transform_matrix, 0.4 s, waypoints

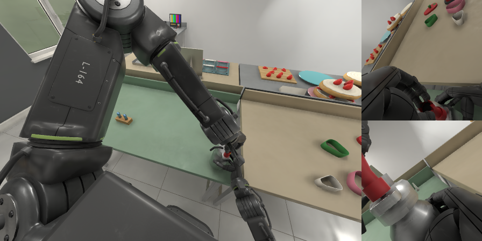R 421 -17 881, 33 92 -20, 94 -34 1, 66, tips 13 0 104, 18 78 105, 4 79 106, -10 79 102, -21 76 91. L 391 -29 1004, 0 1 -100, -82 57 1, 14, tips 14 -26 104, 20 -53 104, 4 -53 104, -8 -34 50, -18 -33 45. Base. Head 27 48. Camera 120 35 1398, 60 30 -75, 45 -89 0
right matrix: 0.060 0.941 0.333 0.421 0.191 -0.338 0.921 -0.017 0.980 0.008 -0.200 0.881; gripper: 0.066; thumb: 0.013 0.000 0.104; index: 0.018 0.078 0.105; middle: 0.004 0.079 0.106; ring: -0.010 0.079 0.102; little: -0.021 0.076 0.091
left matrix: -0.567 -0.824 -0.003 0.391 -0.824 0.567 0.009 -0.029 -0.005 0.008 -1.000 1.004; gripper: 0.014; thumb: 0.014 -0.026 0.104; index: 0.020 -0.053 0.104; middle: 0.004 -0.053 0.104; ring: -0.008 -0.034 0.050; little: -0.018 -0.033 0.045
base: 0.000 0.000 0.000
head: 0.464 0.842

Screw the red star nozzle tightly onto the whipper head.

right matrix: 0.068 0.939 0.336 0.421 0.195 -0.343 0.919 -0.017 0.978 0.003 -0.207 0.877; gripper: 0.052; thumb: 0.011 0.051 0.091; index: 0.017 0.050 0.103; middle: 0.003 0.064 0.104; ring: -0.010 0.071 0.102; little: -0.020 0.074 0.091
left matrix: -0.991 -0.135 -0.001 0.393 -0.135 0.991 -0.004 -0.030 0.001 -0.004 -1.000 1.003; gripper: 0.000; thumb: 0.013 -0.040 0.099; index: 0.019 -0.048 0.102; middle: 0.005 -0.048 0.103; ring: -0.008 -0.034 0.048
